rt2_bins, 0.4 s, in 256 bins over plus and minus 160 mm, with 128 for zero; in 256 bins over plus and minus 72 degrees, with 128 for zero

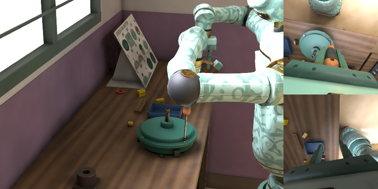R 380 -310 192, 0 0 -100, -99 -17 0, 52. L 382 121 202, 2 2 -100, 6 100 2, 31. Base. Camera 243 1558 801, 19 -91 -37, -98 -21 1

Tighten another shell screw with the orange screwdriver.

0 128 128 128 128 128 128 134 132 128 128 129 129 40 203 128 128 128
